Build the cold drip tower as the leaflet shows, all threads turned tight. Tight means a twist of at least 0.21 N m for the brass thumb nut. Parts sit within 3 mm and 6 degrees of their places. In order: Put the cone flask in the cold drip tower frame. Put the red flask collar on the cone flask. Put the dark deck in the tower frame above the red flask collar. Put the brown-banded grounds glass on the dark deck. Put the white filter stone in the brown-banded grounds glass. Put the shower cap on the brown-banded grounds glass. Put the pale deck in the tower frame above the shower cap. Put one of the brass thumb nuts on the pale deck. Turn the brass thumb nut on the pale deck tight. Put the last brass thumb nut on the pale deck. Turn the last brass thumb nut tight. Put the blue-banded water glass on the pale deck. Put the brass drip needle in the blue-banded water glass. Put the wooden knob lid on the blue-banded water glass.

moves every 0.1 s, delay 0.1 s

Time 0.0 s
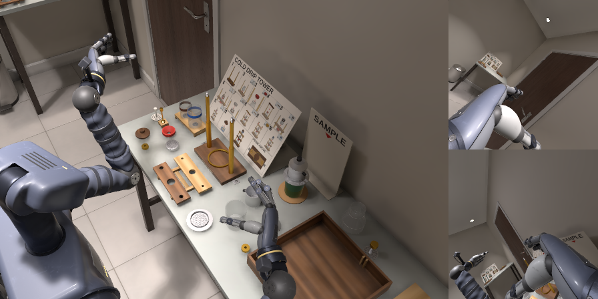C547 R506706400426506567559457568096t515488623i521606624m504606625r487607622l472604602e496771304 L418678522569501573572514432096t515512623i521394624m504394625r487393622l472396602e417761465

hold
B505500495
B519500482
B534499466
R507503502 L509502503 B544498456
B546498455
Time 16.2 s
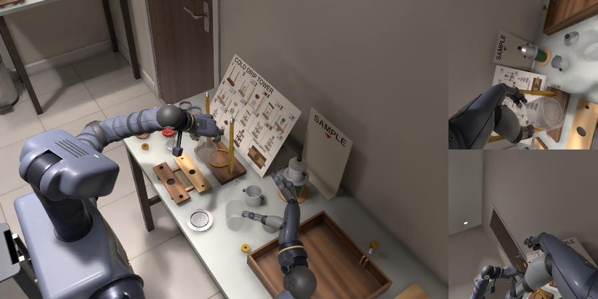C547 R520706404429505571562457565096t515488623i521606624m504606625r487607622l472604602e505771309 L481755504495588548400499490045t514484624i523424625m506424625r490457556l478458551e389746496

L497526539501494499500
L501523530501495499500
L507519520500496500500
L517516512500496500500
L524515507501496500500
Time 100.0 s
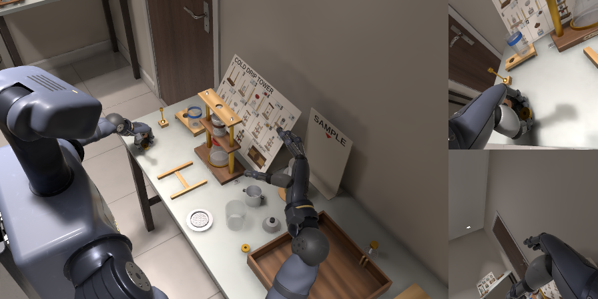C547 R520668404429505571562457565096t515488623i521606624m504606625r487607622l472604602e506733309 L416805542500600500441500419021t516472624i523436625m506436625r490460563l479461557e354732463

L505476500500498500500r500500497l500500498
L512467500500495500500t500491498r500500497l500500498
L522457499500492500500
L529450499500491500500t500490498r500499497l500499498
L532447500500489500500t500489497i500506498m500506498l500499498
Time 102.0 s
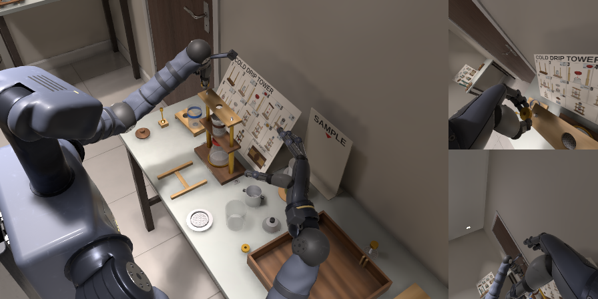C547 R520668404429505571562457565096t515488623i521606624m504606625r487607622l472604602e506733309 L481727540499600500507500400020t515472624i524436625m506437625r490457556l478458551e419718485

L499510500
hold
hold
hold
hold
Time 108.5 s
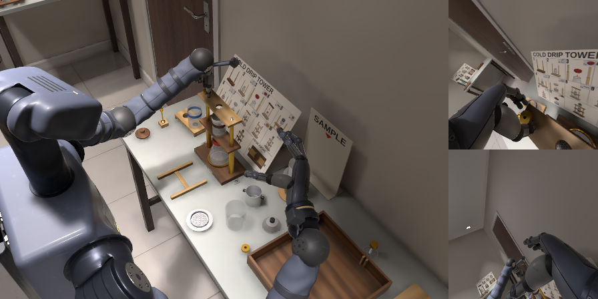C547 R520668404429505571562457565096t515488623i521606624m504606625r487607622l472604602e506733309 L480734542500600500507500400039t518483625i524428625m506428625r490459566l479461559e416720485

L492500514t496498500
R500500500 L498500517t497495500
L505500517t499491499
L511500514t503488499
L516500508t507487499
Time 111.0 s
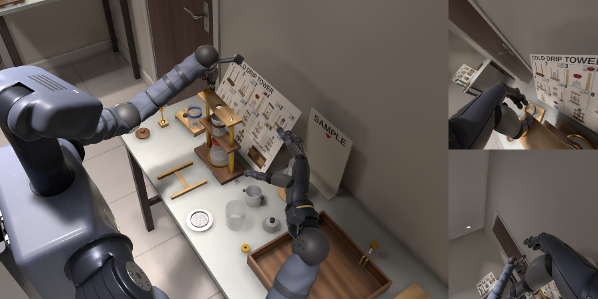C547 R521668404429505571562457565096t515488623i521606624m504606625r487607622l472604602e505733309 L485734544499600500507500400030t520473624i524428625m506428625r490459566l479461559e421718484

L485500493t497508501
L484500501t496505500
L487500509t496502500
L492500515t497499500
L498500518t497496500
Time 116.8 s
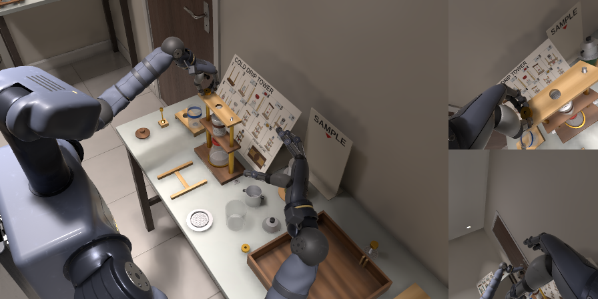C547 R520667404429506571562457565096t515488623i521606624m504606625r487607622l472604602e506733309 L481734541500600500410500456017t519470624i524436625m505440625r490457556l478458551e399717491

L503499498500503500500
hold
Lt492470488m501509496
L501500499500500500500
hold
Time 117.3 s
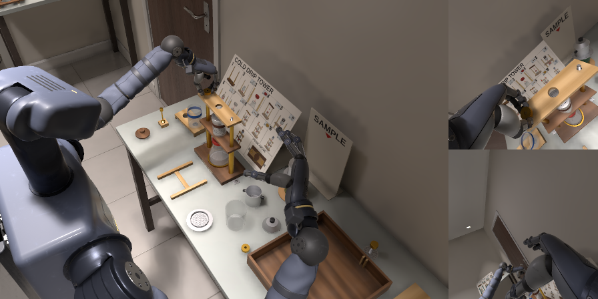C547 R520667404429506571562457566096t515488623i521606624m504606625r487607622l472604602e506733309 L481734541500600500409500458018t519471624i524436625m505440625r490457556l478458551e399717491

L501500499
Lt492470487
Lt496482494i499509497m500506497
Lt499497500i500502500m500501500
Lt500501500i500499500m500499500
Lt500502500i500498500m500497500
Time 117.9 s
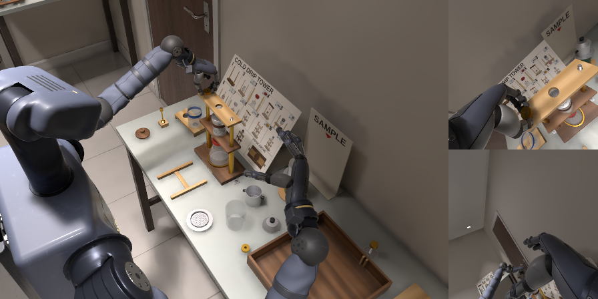C547 R520668404429506571562457565096t515488623i521606624m504606625r487607622l472604602e506733309 L481734541500600500409500458021t519472625i525435625m506439625r490457556l478458551e399717491

Lt499503500i500496500m500496500
Lt499505500i500494500m500492500r500501501l500501501
Lt498505499i499496500m500491500r500502504
Lt498503500r500501503l500501504
Lt498500500m501498500r500501507l501501503
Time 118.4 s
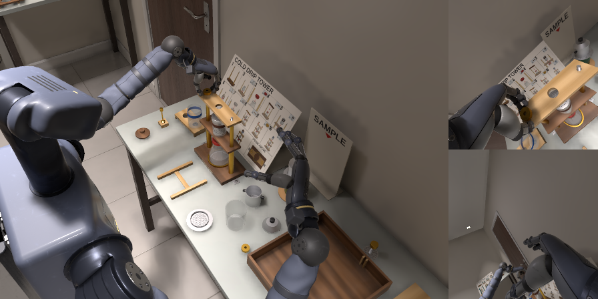C547 R520668404429505571562457565096t515488623i521606624m504606625r487607622l472604602e506733309 L481734540500600500409500458034t517478624i524429625m506429625r490459559l478459552e399717491

Ll501501506
Lt499499500
Lr500500502l501501504
Lr500500502l500500502
hold
Ll500500501
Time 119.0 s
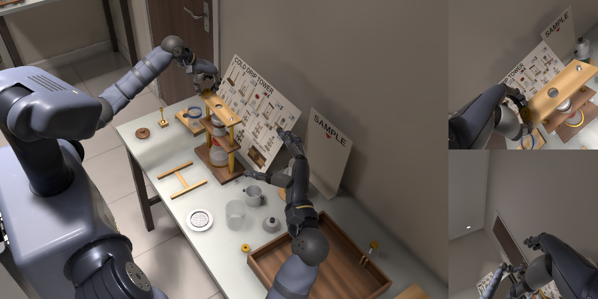C547 R520668404429505571562457565096t515488623i521606624m504606625r487607622l472604602e506733309 L481734540500600500409500458033t515477624i524429625m507429625r490459566l478461559e399717491

Lt500495500i500504500m500504500
L500499499
L500499498500501500500t500495500i500504500m500505500
Lt500495500i500504500m500505500
Lt500501500i500504500m500505500
Lt500501500i500504500m499500500
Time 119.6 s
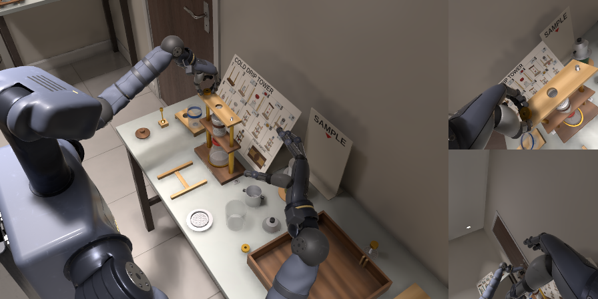C547 R520668404429505571562457565096t515488623i521606624m504606625r487607622l472604602e506733309 L481734540500600500409500459023t515473625i524435625m507434625r490459566l478461560e399717491

L500500500500502500500t500495499i500501500m500502499
L501500500500508500500t501482495i499506498m499507497r500500498l501500498
L501500500500512499500t502475492i498510497m500511496r500500497
L501500501500514499500l501500497
L502499501500514500500t501475491i498511496m500511496r500500497l501500497
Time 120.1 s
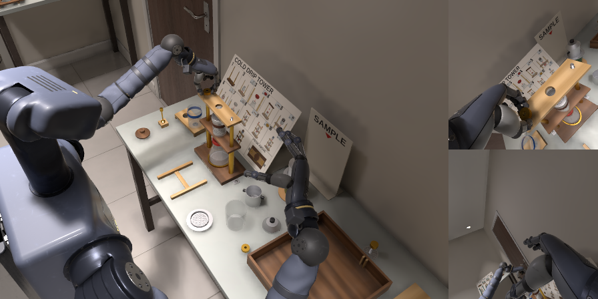C547 R520667404429505571562457565096t515488623i521606624m504606625r487607622l472604602e506733309 L481734540500600500404500471020t517471624i523437625m506437625r490459564l479461558e400716492

L502499500500514500500t499472489i498513495m499511495r500500497
L501499499500514500500t498469488i498514495m499512495l500500498
L501499499500515500500m500511495r500500497l500500498
L501499499500515500500t496470488l500500498
L501499499500515499500r500499497l500499498
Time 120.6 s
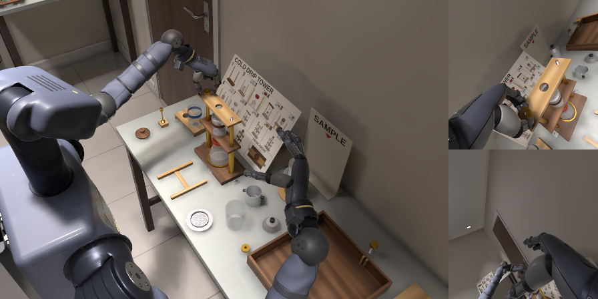C547 R520668404429506571562457565096t515488623i521606624m504606625r487607622l472604602e506733309 L481734540500600500400500497019t520471624i523436625m506439624r490460560l479461554e403712493

L502499498500515500500
L502499497500514500500
L501499497500515500500t495470488i499516494m500508496r500499498l500499499
L501499497500515500500
L501499497500515500500
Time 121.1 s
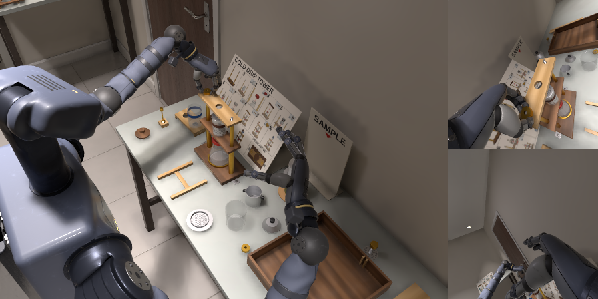C547 R520668405429506571562457566096t515488623i521606624m504606625r487607622l472604602e506733309 L481734541500600500403500523018t520470624i524436625m506440624r490458557l478459552e408708495

L501499496500515500500
L501499496500515500500t493470488i497515495r500499499l500499499
L501499496500516500500
L501499496500514500500t491470488
hold
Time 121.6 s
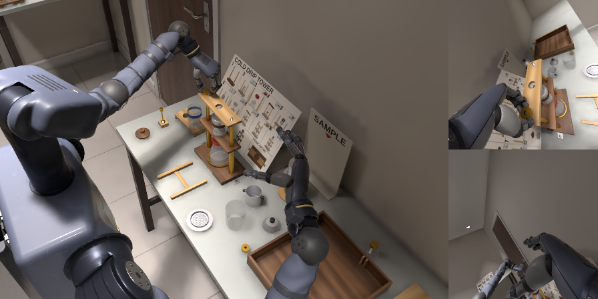C547 R520668405429506571562457566096t515488623i521606624m504606625r487607622l472604602e506733309 L481734541501600501412500547018t521470624i523436625m506440624r490457556l478458551e414702496

hold
L500499499500500500500t489470487m500507497
hold
L500499498
Lt489471487
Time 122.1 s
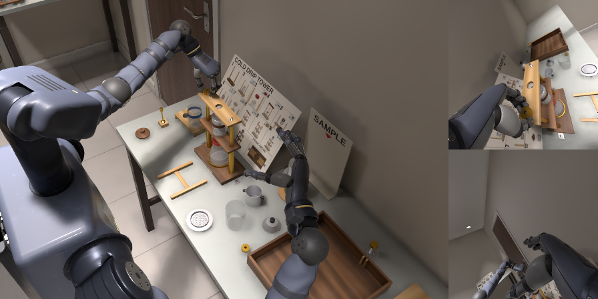C547 R520668404429505571562457565096t515488623i521606624m504606625r487607622l472604602e506733309 L481734541501600501413500549018t520470624i523435625m505439624r490457556l478458551e414701496

L500500500500500500500
Lt488471487
hold
hold
hold
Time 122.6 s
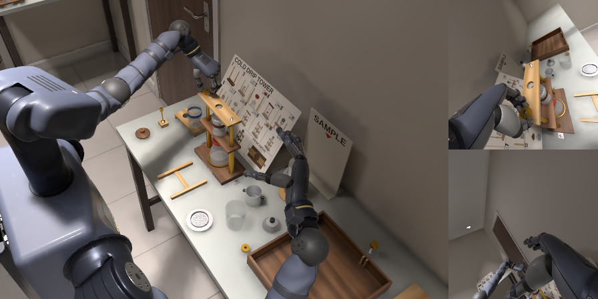C547 R520668404429505571562457565096t515488623i521606624m504606625r487607622l472604602e506733309 L481734541501600501412500548018t518470624i523435625m505439624r490457556l478458551e414702496

L500500499500500500500t495474489i498517494m501508497
Lt508483495i498519493m500508497
Lt515489497i498514495m500509496
Lt515490498m499511496
L493501502i497512496m499511495
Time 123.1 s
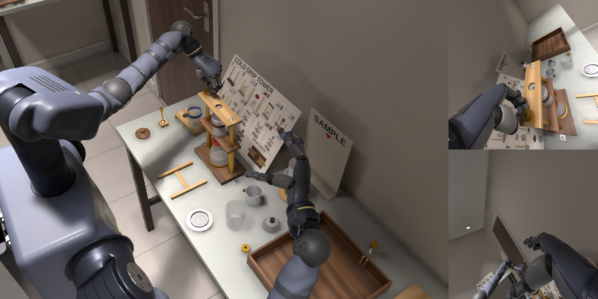C547 R521668404430505571562457565096t515488623i521606624m504606625r487607622l472604602e505733309 L483734540502600501412501548000t503449616i524441624m506442623r490457556l478458551e414702496

R497499501 Lt513490496i497514495
Lm500512495
Lt511491495i498515495
Lt510496497i498512496m500509496r500500501l500500501
Lt505513504i500500499m499497500r500502503
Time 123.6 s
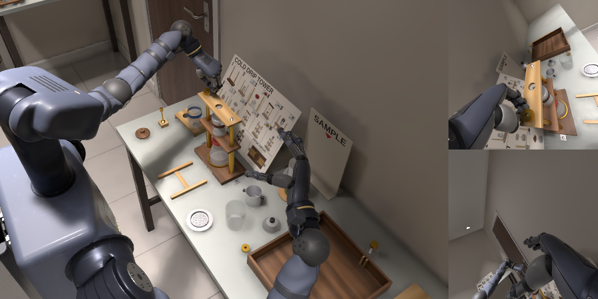C547 R521668404430505571562457565096t515488623i521606624m504606625r487607622l472604602e506733309 L483734540502600501412501548000t504447615i524441625m507442625r490457556l478458551e414702496

R498499500 L494501502t509530508i501489500m499485502r500502506l501503505
Lt509533507i501485500m500482502r500502508l501504506
Lt510538508i500485500m500485501r500501507l501502506
R498499500 Lt512534506i499492500l500500504
Lt509520503m500498500
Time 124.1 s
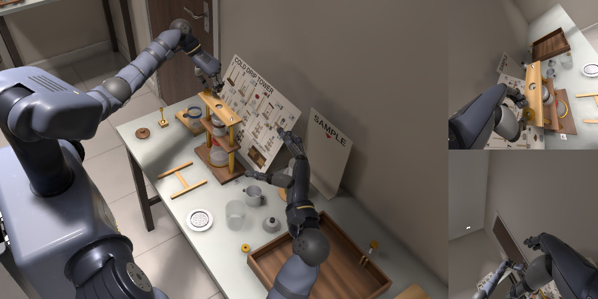C547 R520668404429505571562457566096t515488623i521606624m504606625r487607622l472604602e506733309 L481734541501600501412501548040t513480622i524425625m507424626r490460565l479461558e414702496

L501500500t502501501i500500501
L502495497500503501500t498492500m500501499
L502486496499504501500t497491500i500501500m500501499
R500500499 L501480493t498494500
L500480488500499500500
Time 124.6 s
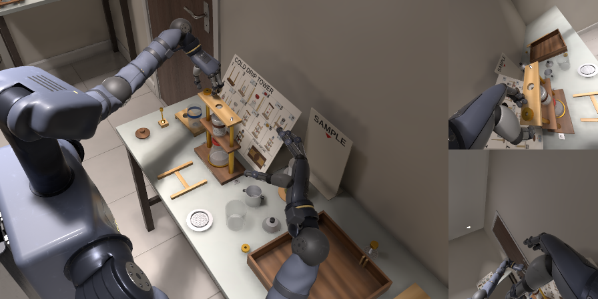C547 R520668404429505571562457565096t515488623i521606624m504606625r487607622l472604602e506733309 L482730540500600500414500551044t515484624i524425625m507424625r490460566l478461559e415700496

L499483478500496500500
R499500501 L499489465500494500500
L501497452500493500500
L503504443499492500500
L506510439499491500500
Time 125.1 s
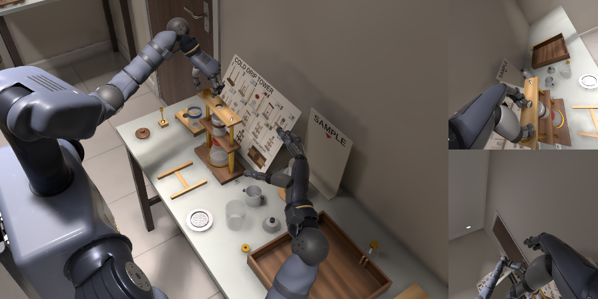C547 R520668404429506571562457566096t515488623i521606624m504606625r487607622l472604602e506733309 L482724522501600501410500543042t515482624i524425625m507424625r490460566l478461559e405713492

L508515439499490500500
L510520441499489500500
L512525443499488500500
L514529445500488500500
L515532447500488500500
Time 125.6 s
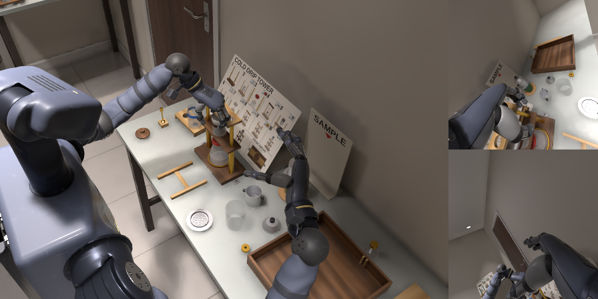C547 R520668404429505571562457566096t515488623i521606624m504606625r487607622l472604602e506733309 L488735490500600500403500523042t515482624i524425625m507424625r490460566l478461559e399729482

L516534449499488500500e505528471
L517536451499487500500e507527467
L519537453500487500500e508525465
L519539454501488500500
L519540456500488500500
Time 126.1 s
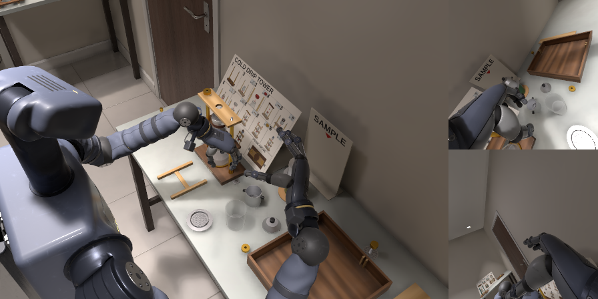C547 R520668404429505571562457565096t515488623i521606624m504606625r487607622l472604602e505733309 L498754463500600500400500500042t515482624i524425625m507424625r490460566l478461559e403742464

L520541457500488499500
L520542458500489499500
L519543458501489500500e510512467
L519543459501490500500e513503485
L518544461500491500500e516498496
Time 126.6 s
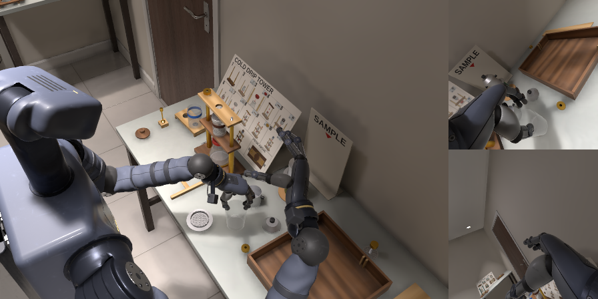C547 R520668404429505571562457565096t515488623i521606624m504606625r487607622l472604602e506733309 L509777439500600500402500478042t515482624i524425625m507424625r490460566l478461559e410749447

L514543470500492500500e514500491
R500500500 L510539479500494499500e508503483
L505531487500496499500
L501522494
L500513499
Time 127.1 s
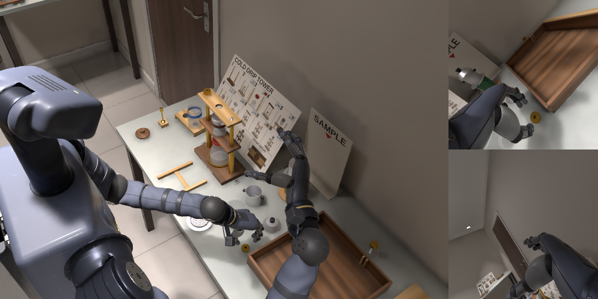C547 R520668404429505571562457565096t515488623i521606624m504606625r487607622l472604602e505733309 L515798427500600500406500467042t515482624i524425625m507424625r490460566l478461559e414750441

hold
hold
hold
hold
L499507501
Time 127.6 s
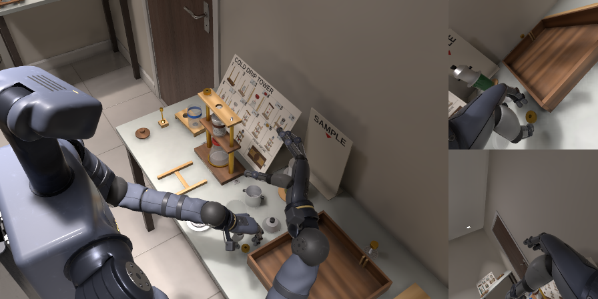C547 R520668404429505571562457565096t515488623i521606624m504606625r487607622l472604602e505733309 L515800427500600500406500467042t515482624i524425625m507424625r490460566l478461559e414750441

L498514501
L498515500
L499512500
L499507500
hold
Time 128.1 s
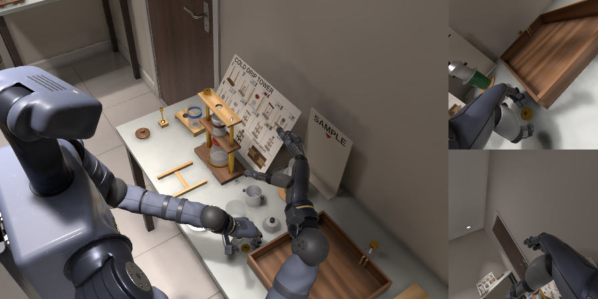C547 R520668404429505571562457565096t515488623i521606624m504606625r487607622l472604602e505733309 L514806427500600500406500467042t515482624i524425625m507424625r490460566l478461559e413751440

hold
L500500500
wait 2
Lt500497500i500504500m500504500
Lt500496500m500505500
Li500504500m500505500
Lt500496500i500504500m500505500
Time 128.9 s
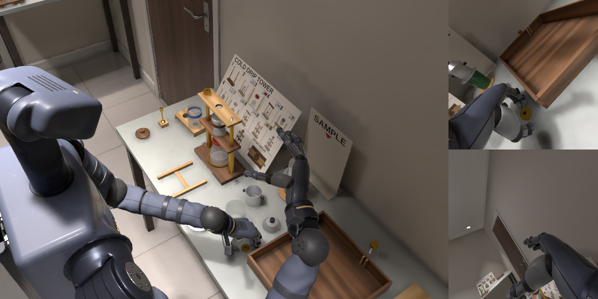C547 R520668404429505571562457565096t515488623i521606624m504606625r487607622l472604602e505733309 L514806427500600500406500467035t515479624i524429625m507429625r490460566l478461559e413751440

Li500504500m500505500
Lt500497500i500504500m500505500
Lt500497500i500504500m500505500
Lt500496500i500504500m500505500
Lt500496500i500504500m500505500
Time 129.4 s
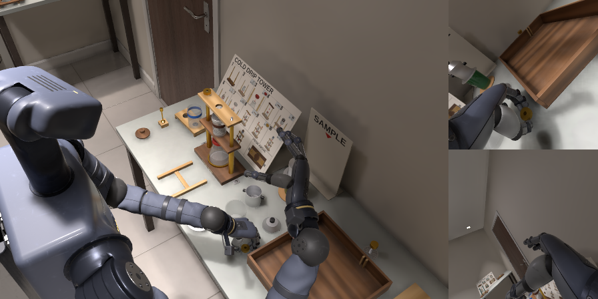C547 R520668404429505571562457565096t515488623i521606624m504606625r487607622l472604602e505733309 L514806427500600500406500467024t515474624i524435625m507436625r490460566l478461559e413751440

Lt500501500i500505500m499500500
Lt500497499i500501499m500502499
Lt501491498i499502499m500504498r500499498l501500499
Lt501485497i499504499m500506498r500500497l501500497
Lt501490498i499504499m500505498
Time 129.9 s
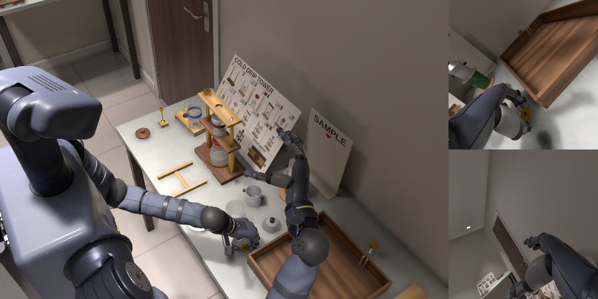C547 R520668404429505571562457565096t515488623i521606624m504606625r487607622l472604602e505733309 L514806427500600500406500467021t515473624i523436625m507437625r490460564l479461558e413751440

L500499500t500491498i500505499r500500497
L500494500t500491498m500506498r500500497l501499498
L501487500t500490498l501499498
L505477501500498500500m499506498r500500497l500499498
L510467502500495500500i499505498l500500498
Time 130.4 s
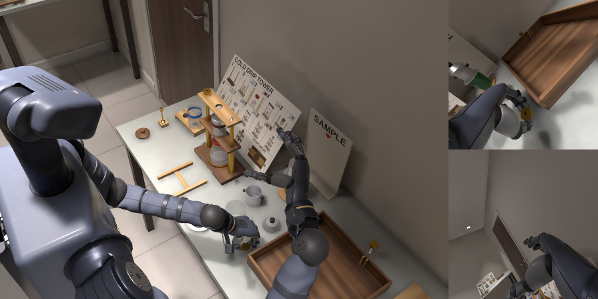C547 R520668404429505571562457565096t515488623i521606624m504606625r487607622l472604602e505733309 L515801427500600500406500466021t515473624i524436625m507438625r491460560l479460554e414750440

L514456507500493500500t501489497r500499497l500500498
L516450514500492501500l500500498e522492506
L510449524500490501500t501487497i499506499l500499498e521487521
L502450531500489500500t501486496i499507498m500507497r499499499e516485529
L495451537500489500500r499499499l500499499e511483535
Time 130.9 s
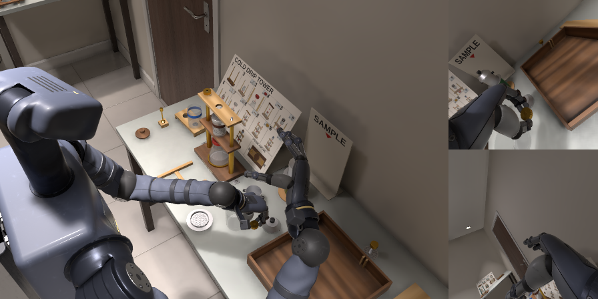C547 R521668404429505571562457565096t515488623i521606624m504606625r487607622l472604602e506733309 L521775437500600500413500451020t516472624i524436625m506438625r490459557l479459551e423745447

L490452539500488500500e508480538
L487453542500487501500r500499499e505479536
L485455543500486501500e503482528
L485457545500486500500e502485523
L484458546500487500500
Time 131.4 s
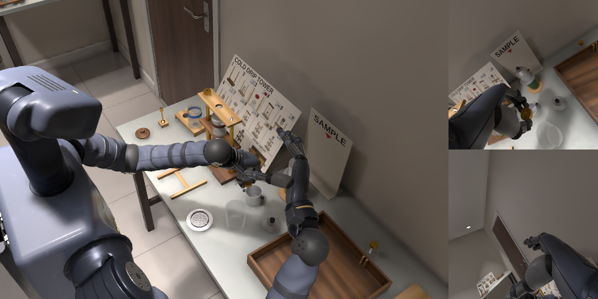C547 R520668404429505571562457565096t515488623i521606624m504606625r487607622l472604602e505733309 L514750459501600500428501431020t516472624i524437625m506438625r490458556l478459551e425736464

L484460548500487501500
L484462549500487501500
L486465551500488501500
L488468553500488500500
L490473553501489500500
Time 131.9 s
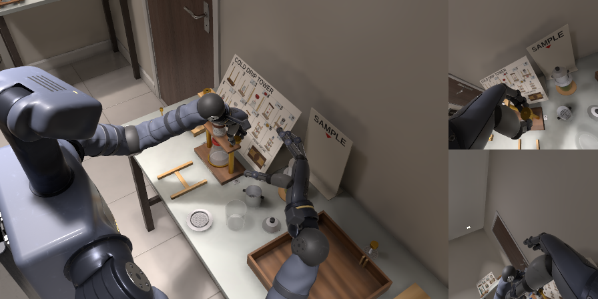C547 R520668404429505571562457565096t515488623i521606624m504606625r487607622l472604602e506733309 L505730487500600500446500416020t516472624i524437625m506438625r490458556l478459551e426727475

L493480551501491500500
L496492543500493500500
L499503532500495500500e495492509
L500511517
L500513506501499500500
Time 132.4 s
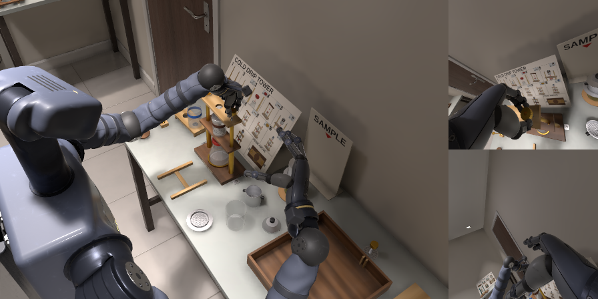C547 R520668404429506571562457565096t515488623i521606624m504606625r487607622l472604602e505733309 L503727507500600499456499410020t516472624i524437625m506438625r490458556l478459551e424721481

L500509500
L500503499
hold
hold
hold
L499500501
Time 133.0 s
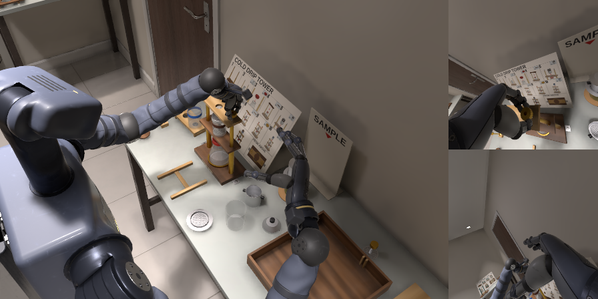C547 R520668404429505571562457565096t515488623i521606624m504606625r487607622l472604602e505733309 L503729507500600500456500410020t516472624i524437625m506438625r490458556l478459551e423722480

L498501502
L498502502499500501500
L499504501
L500504500
L500505499
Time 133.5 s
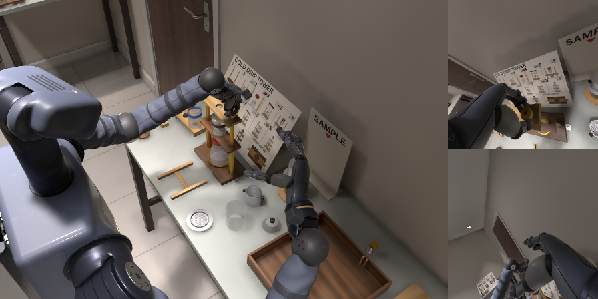C547 R520668404429505571562457565096t515488623i521606624m504606625r487607622l472604602e505733309 L502731507499600499456499410020t516472624i524437625m506438625r490458556l478459551e422723480

L500506499
L500507500
L500500500500500500500
hold
L501501500
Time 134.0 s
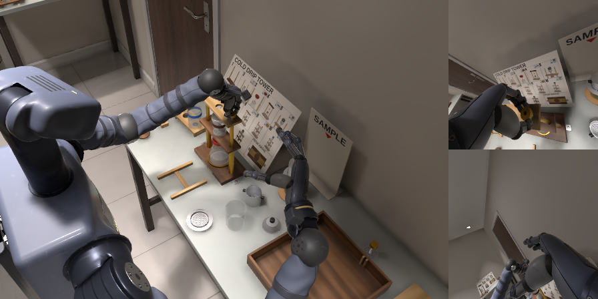C547 R520668404429505571562457565096t515488623i521606624m504606625r487607622l472604602e505733309 L502731507499600500456499410020t515472624i524437625m506438625r490458556l478459551e422723480

hold
hold
hold
L502501500
L502501500
